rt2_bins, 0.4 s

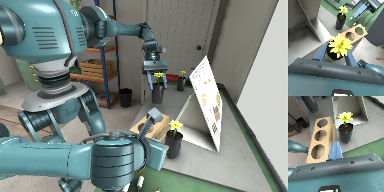R 534 -42 111, -5 81 -58, 100 7 1, 0. L 429 191 179, 49 -49 -72, -71 -70 -1, 53. Base. Camera 650 -305 415, -45 76 -46, 85 52 3

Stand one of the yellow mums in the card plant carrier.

0 128 128 128 128 128 128 254 141 63 126 129 126 129 137 128 128 128
